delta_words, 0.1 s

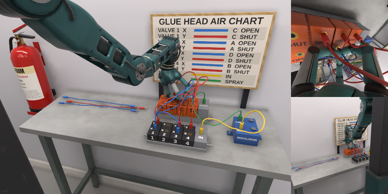R 139 440 749, 44 84 -33, 71 -55 -44, 5, tips 0 -4 131, 12 7 138, -13 7 138. Base. Camera 534, -3 48 87, 100 5 0

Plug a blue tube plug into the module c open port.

R left 2 down 2 away 1 tipleft 1 close 5t500500501i488493490m512493491 B500500500
